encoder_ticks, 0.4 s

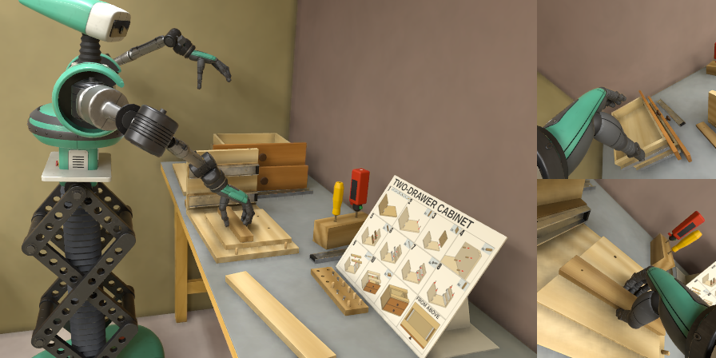R joints 89 68 -120 124 26 -50 81, 426 -213 51, 2 1 -100, 100 9 2, 33, tips 14 23 124, 20 71 126, 4 71 126, -12 71 122, -28 65 109. L joints 86 90 -55 125 82 -65 41, 454 299 413, 25 -18 -95, -97 0 -26, 96, tips 15 12 123, 21 -106 124, 4 -106 125, -13 -107 122, -28 -104 102. Torso joints 319. Base. Camera 73 -1625 646, 29 91 -30, 96 -29 5
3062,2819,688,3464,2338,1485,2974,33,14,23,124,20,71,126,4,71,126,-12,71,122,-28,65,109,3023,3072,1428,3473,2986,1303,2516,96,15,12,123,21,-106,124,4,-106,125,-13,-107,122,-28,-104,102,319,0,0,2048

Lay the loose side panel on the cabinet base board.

3055,2818,689,3462,2326,1487,2981,20,15,24,124,20,70,126,4,70,126,-12,70,122,-28,65,109,3023,3073,1428,3473,2986,1303,2516,96,15,12,123,21,-106,124,4,-106,125,-13,-107,122,-28,-104,102,320,0,0,2048
